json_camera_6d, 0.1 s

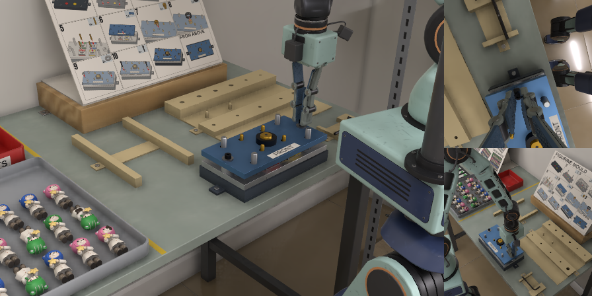R 167 -71 1276, -2 88 48, 61 39 -69, 10. Base. Camera 1436, 2 -88 -48
{"arm": {"position": [0.167, -0.071, 1.276], "rotation": [0.792, -0.280, 0.543, 0.610, 0.390, -0.689], "gripper": 0.010}, "base": [0.000, 0.000, 0.000]}

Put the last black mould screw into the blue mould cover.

{"arm": {"position": [0.169, -0.071, 1.277], "rotation": [0.984, -0.073, 0.162, 0.177, 0.483, -0.858], "gripper": 0.000}, "base": [0.000, 0.000, 0.000]}
